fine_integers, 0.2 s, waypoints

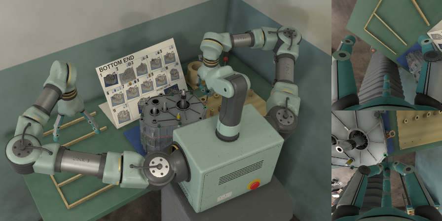R 412 -175 265, 0 -1 -100, -58 -82 0, 1, tips 0 -8 146, 8 4 146, -7 4 147. L 409 370 312, 0 0 -100, 98 -19 0, 142, tips 0 82 146, 71 -41 147, -71 -41 147. Base. Camera -555 472 1295, 64 -30 -70, -42 -91 0
41240,-17511,26519,29887,-9453,89,77,0,-775,14638,791,431,14627,-721,427,14664,40897,36953,31176,24213,19931,-6,14210,0,8174,14642,7063,-4085,14684,-7139,-4130,14683,0,0,0

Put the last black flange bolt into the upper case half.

41047,-16979,25519,29893,-9460,65,0,0,-34,14241,-243,-159,13980,367,-118,14050,40875,36899,31206,24211,19932,1,14210,0,8175,14679,7051,-4082,14683,-7051,-3984,14674,24,10,5
